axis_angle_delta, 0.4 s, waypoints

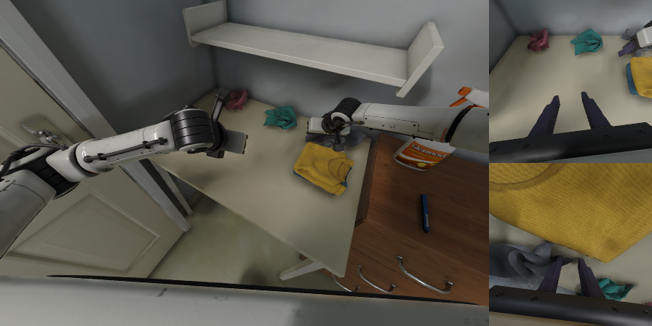R 684 -266 821, 51 -3 -86, 7 100 0, 36. L 520 57 938, 65 -17 -74, -24 -97 0, 51. Base. Head 3 52. Camera 145 4 1310, 62 3 -78, 5 -100 0

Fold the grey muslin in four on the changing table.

right position: 0.2 -0.1 -0.6; rotation: -1.00 -0.04 -0.06 0.5; gripper: 3.0
left position: 0.0 0.0 0.0
base: 0.0 0.0 0.0
head: 0.1 -0.1
